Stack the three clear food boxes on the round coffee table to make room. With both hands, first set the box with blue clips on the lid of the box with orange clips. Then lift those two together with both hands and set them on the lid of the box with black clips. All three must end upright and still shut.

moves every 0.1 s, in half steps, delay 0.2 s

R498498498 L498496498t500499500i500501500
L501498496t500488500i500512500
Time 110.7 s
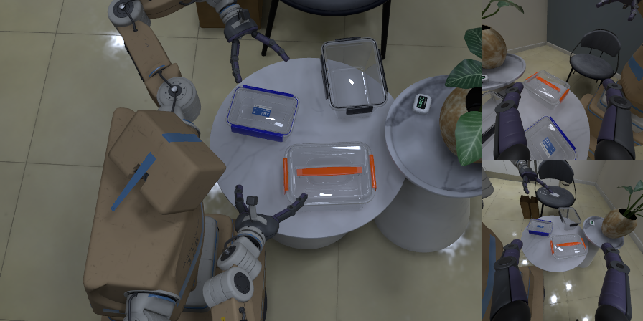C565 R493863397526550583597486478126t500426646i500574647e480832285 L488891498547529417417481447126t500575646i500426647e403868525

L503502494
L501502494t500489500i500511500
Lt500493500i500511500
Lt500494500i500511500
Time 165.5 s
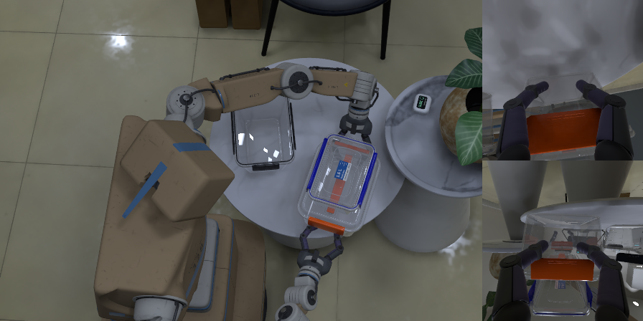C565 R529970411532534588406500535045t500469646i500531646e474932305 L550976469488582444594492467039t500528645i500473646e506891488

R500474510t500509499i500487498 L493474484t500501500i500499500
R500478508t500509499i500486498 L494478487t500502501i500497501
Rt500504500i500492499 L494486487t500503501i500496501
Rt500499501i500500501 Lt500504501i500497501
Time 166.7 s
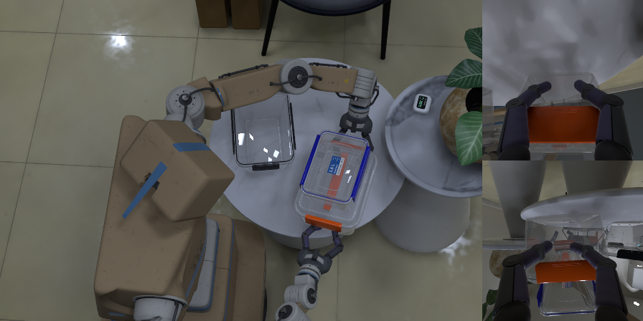C565 R529968412533534588406500535030t500475645i500521644e474932305 L550973469488582444594492468037t500528646i500474646e506890489

R499502508i500506502 L494502489t500502500i500497501
R497496506t500493501i500509502 L494500491t500506500i500493501
R495496503t500487501i500515502 L495498495t500511501i500488501
R496494497t500486501i500516501 L498498502t500513501i500485501
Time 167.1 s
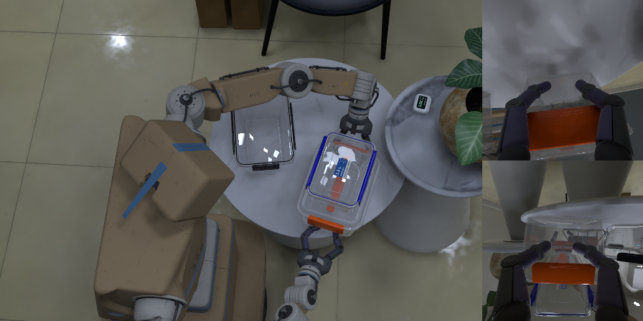C565 R529970412533534588406500535035t500473645i500525645e473932306 L550975469488582444594492468039t500529646i500473646e506891488

R495494493500500500500t500488501i500515501 L499496506t500511500i500485500
R498496491t500492500i500512500 L497496506t500505500i500489500
R498498491t500498500i500504500 L497496504i500496500
Li500500501
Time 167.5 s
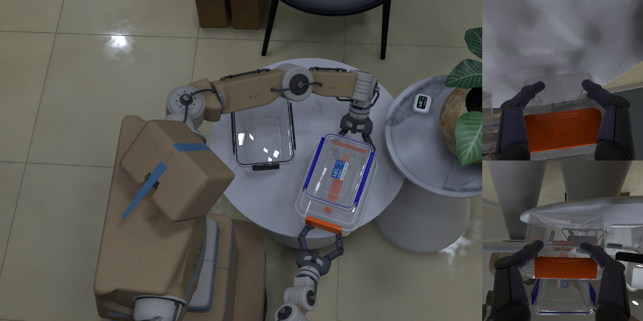C565 R528970411532534588406500535066t500458646i500541647e473932304 L550975470487581443594492467067t500542646i500459647e506892487

Ri500498500 L496496499i500502500
Rt500501500
L496496499
hold
hold
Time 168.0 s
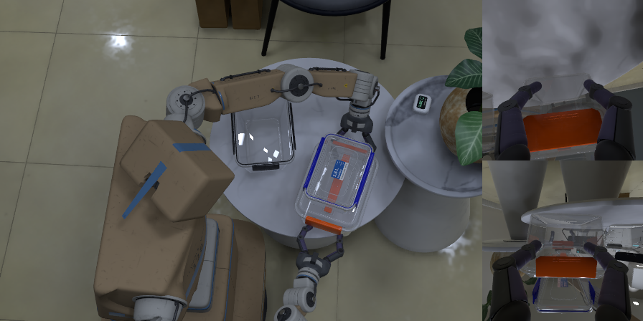C565 R528970410532534588406500535069t500457646i500543647e473932304 L550975470487581443594492467068t500543646i500458647e506893487

R494504501 L492494500502500500500
R489510502 L488494500
R491510506500500498500 L486494497
R494510509 L485496495
R498506512 L486496489e503502496
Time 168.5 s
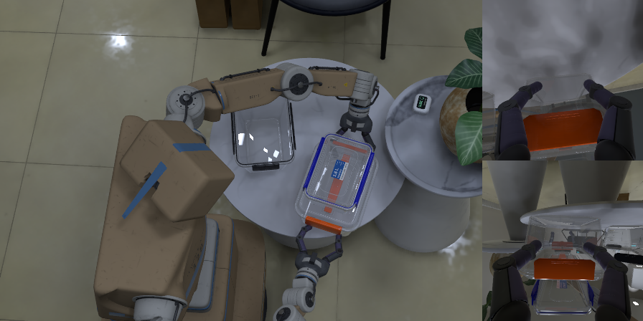C565 R527972411533534588406500535069t500457646i500543647e472933305 L549975471487582444594492467068t500543646i500458647e506891488

R501500514 L490494486e503502493
R502496511 L492494488e505500495
L492494488500502502500e503500494
Lt500499500e501504492
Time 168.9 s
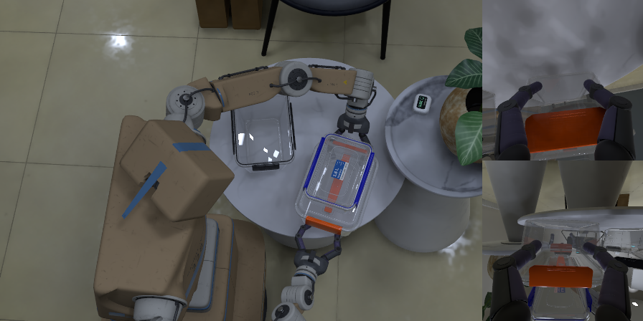C565 R527974413532534588406500534068t500457646i500542646e472933307 L548975470488582444594492467068t500543646i500458646e505891489

hold
R501492506i500499501 L494494487
R501486506 L494488487
R502478509 L494480487
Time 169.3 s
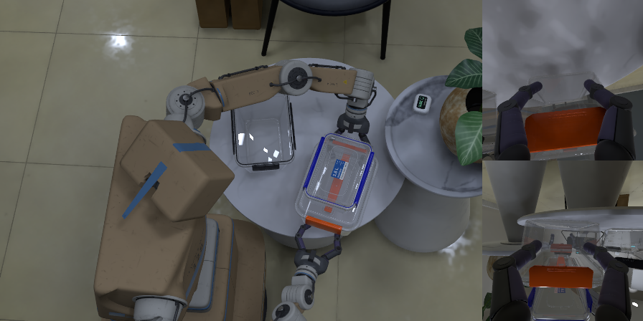C565 R527974413532534588406500534068t500458646i500543646e472933307 L548975470487582445594493467069t500543646i500458646e505890489

R502474509 L494474487i500499501
R500474508 L492476486t500498499
R500480508i500499502 L492484488
hold
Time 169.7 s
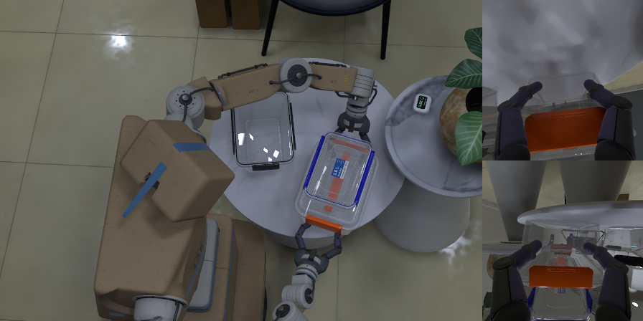C565 R527971413532535588406500534068t500458646i500542646e473933306 L548973470487583445594493466069t500543646i500458646e505888491

L494494487
hold
R502490509i500498501 L494492487
R502480509 L494484487i500501500
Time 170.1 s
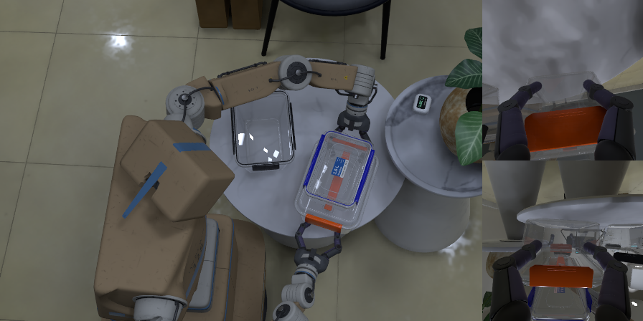C565 R527970413532535588406500534069t500458646i500543647e473932305 L548971470487583445594493466068t500542645i500457647e505887491

R502468509 L494472487t500500501
R502454509 L494456487
R504444509i500498501 L492446488496498501500
R507434507500498498500t500500501 L488436490496494501500
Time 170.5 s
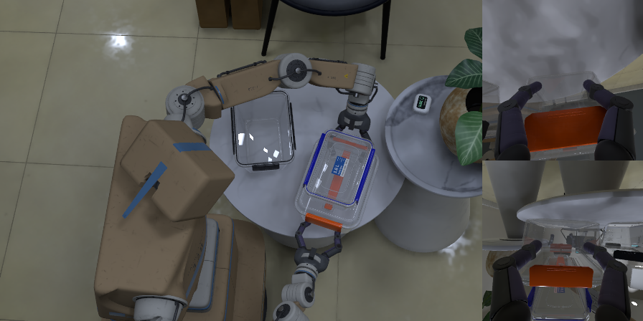C565 R527966413532535588406500534069t500457646i500543647e474931304 L548968470487583445594493466068t500542646i500458647e505884493

R509430508500494498500 L483432491498492502500
R508430510502490500500i500498500 L476432496498488502500
R508434514502486500500i500498500 L469438500498486502500
R507438518502484498500 L462440507496484501500
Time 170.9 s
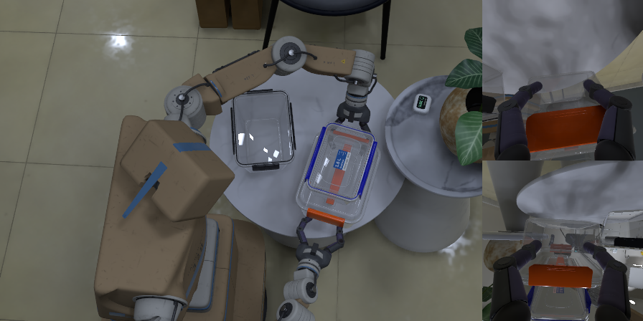C565 R528954412529535589405500531068t500457647i500542647e479926302 L546956471489583445595492470068t500543646i500458646e499876503

R502442521502482498500t500501500 L456444508496482501500
R499448524502480500500 L449452511498482502500e432488558
R499454526502480500500 L449456513498482502500i500499501
R496460530502482498500 L446462514496482501500
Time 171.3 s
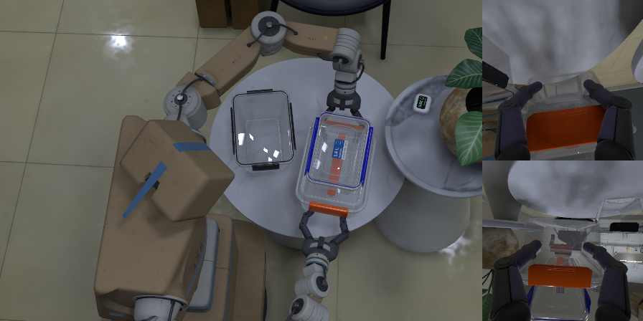C565 R528943415517535592402500518069t500457647i500542646e486918304 L539945475497583444598493483068t500543646i500459647e485873518

R492464533500480498500t500501499 L444466516496482501500
R489470537500480500500 L442472518496482499500i500498500
R487478538502482500500 L442480518496482499500
R482484539502484498500i500497501 L439486519498482502500t500499500
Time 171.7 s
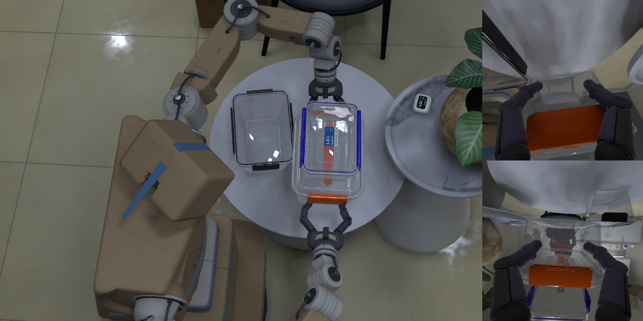C565 R527936419503535594400500503069t500457646i500543646e492911310 L528938481505583444600493498067t500543646i500459647e468873528

R480490543500484498500 L439490521498484502500
R477492545500486500500 L441494521496488501500
R473492546502490500500i500496501 L443496524496488501500i500497500
R467494547502492500500t500499501 L443496524498492500500
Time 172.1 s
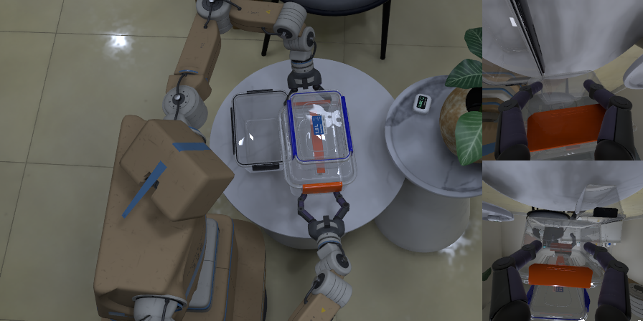C565 R524935426490535593401500489069t500458645i500543646e495906319 L516937487513583445599493512067t500543646i500459647e451876533

R462494548500494498500i500495501 L444494526498494500500t500498499
R456494549 L448494527
R450494550502500500500i500495501 L452496530e462490499
R448494549502502500500i500494501 L454496530e464478499
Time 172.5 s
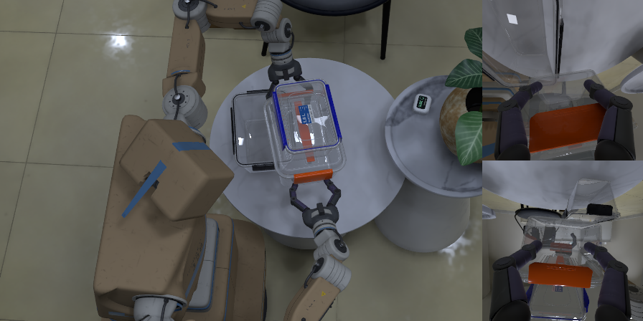C565 R517935435484535592402501482069t500458646i500543647e495906325 L505937495517582446598493519069t500543646i500458646e438878533

R446492549502504500500 L456496530498506500500e472476499
R444494548502506500500 L458496529498508500500e482476497
R444494547502508500500t500499500 L460496529498508500500t500497501e489474496
R442496546502510500500 L462500527498510500500e494474497
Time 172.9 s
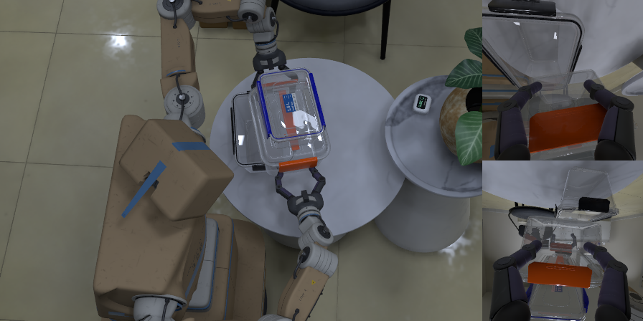C565 R507935444484535592401500483069t500458646i500543647e492911329 L495937504516582445598493518069t500543645i500458646e430873533

R442498546500510500500i500494500 L464502528498510500500e500478498
R447500545502510500500 L467504524498512500500e506480499
R452500540502510498500 L472506519498512500500e510480500
R462502531502510500500 L479506512498510500500t500496500e512484500
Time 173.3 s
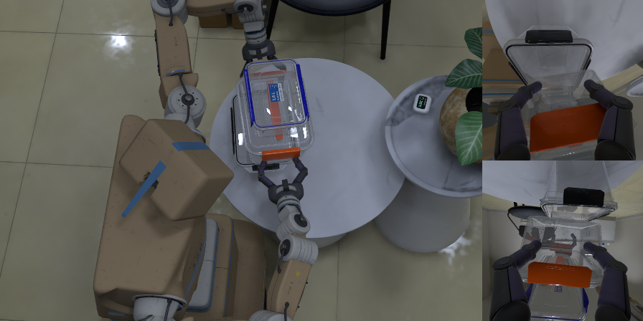C565 R496935452489535593401500488069t500457646i500542647e488916333 L487938513513582445599493513069t500543646i500458646e428868532

R471500525502506500500 L485504503498508500500e512490500
R485498517t500501501 L491500496t500496500
hold
R496492509 Lt500496500
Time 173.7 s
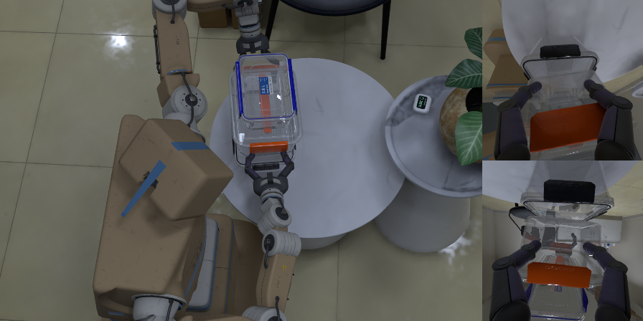C565 R489937456493535594400500493069t500456646i500541646e485920336 L483940517511582444599493509069t500543646i500457647e429865532

hold
Rt500502500 Li500500501
Ri500496501
R496496509502502498500 L499500486
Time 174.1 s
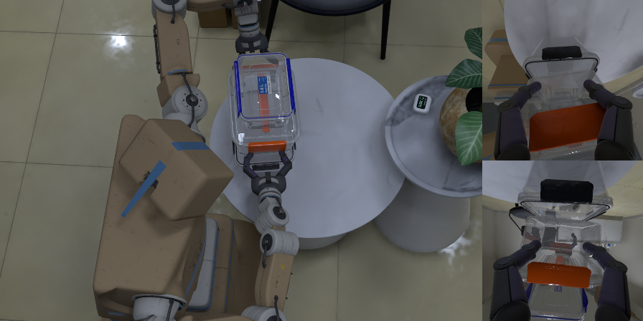C565 R489937456494535594400500493068t500456647i500541646e485920336 L483939518511583445599493509069t500543646i500457647e429865532

R496500509503502494500 L501502486497506493500i500501500
R494506509503502493500 L501506486498506491500e494496499
R494512509501504492500t500502500i500496501 L499512486500504490500i500501500e493490497
R492514509501502492500 L497516485500504492500i500502500
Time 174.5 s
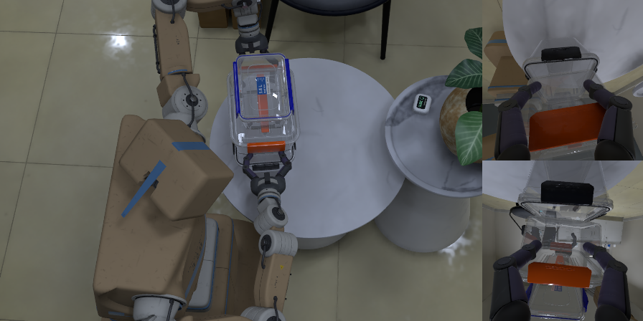C565 R488938456495534594400504494068t500457646i500542647e485921335 L483941518512582445599490508069t500542646i500457647e428865531

R494512509503502494500 L499514486
R496510509 L499512486496504497500
R498508510 L499512486
R498504510t500501500 L499508486i500502500
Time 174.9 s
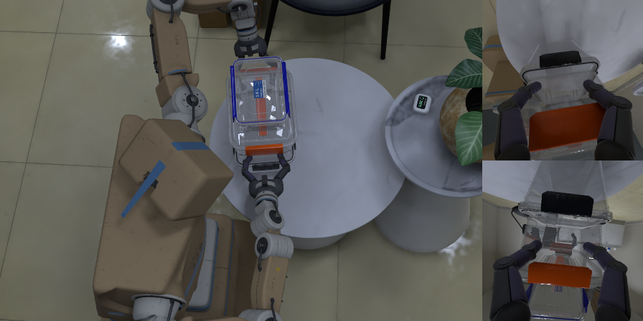C565 R488943456497534594400507495068t500458646i500542647e483923335 L483944517515582445599487507069t500542646i500457647e426864531

R498500510 Li500503500
L499500486
hold
hold
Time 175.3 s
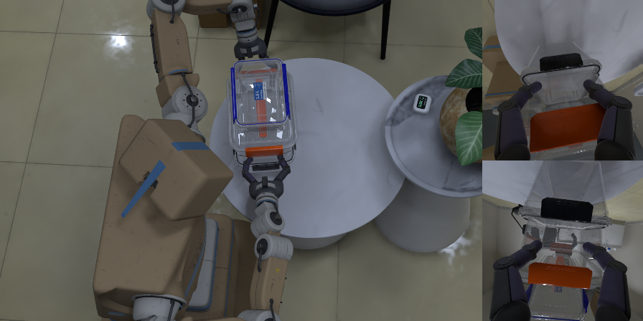C565 R488944456498534594400507495066t500458646i500541647e482924335 L483946517515582445599486507067t500542646i500458646e427864531

Rt500499500
R497494507t500498500i500499501 L500498490t500499500i500499500
R497496493t500497500 L497500507
R501496474t500495500i500503500 L492500529t500502500i500496500
R503498450t500484500i500516500 L488502551500494500500t500516500i500484500
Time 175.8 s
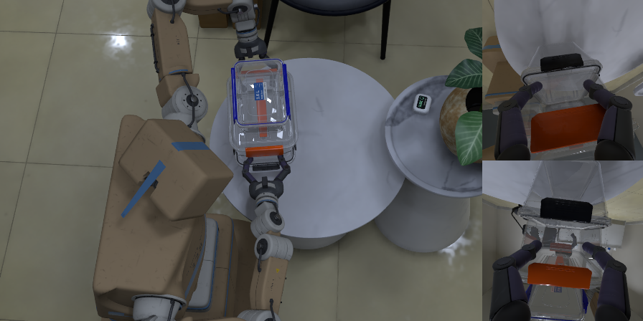C565 R488944456498533594400507495067t500457646i500541647e482924334 L483946518515582444599487506067t500542646i500458646e428864531

R503494440t500486500i500517499 L487506557500488500500t500528500i500472500
R502490445e510496449 L483510550498478500500t500527501i500476501
R502490458 L479512537498470502500t500516500i500481499
R501490464 L478512530498468502500t500508499
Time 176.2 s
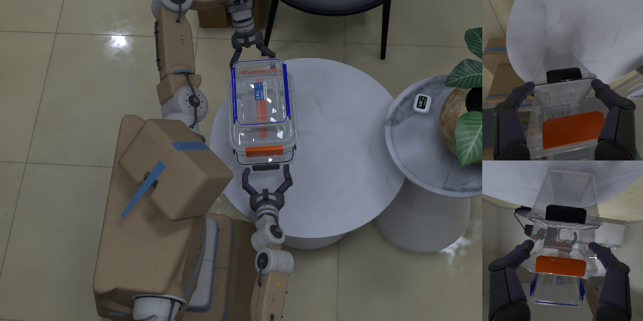C565 R489943445498533594400507496097t500442646i500555647e483925323 L481948529519581445598487515115t500566647i500435647e430864532

R500490467 L481512525498470502500
R499494471 L484508521500476502500
R500494478 L487506516500484500500
R500494488 L492502509500492500500
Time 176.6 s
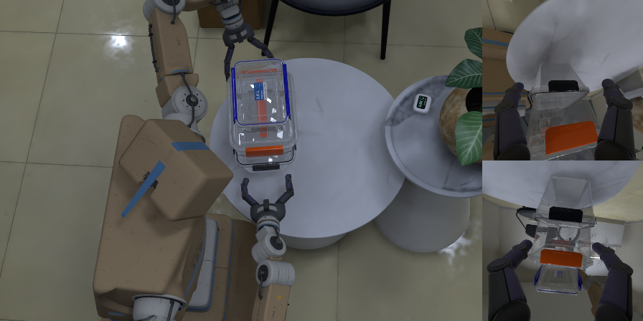C565 R489942438498533594400507496099t500442646i500557647e484924316 L477951535530580448593489536126t500574646i500426646e424866531

R499496496
hold
hold
hold
hold
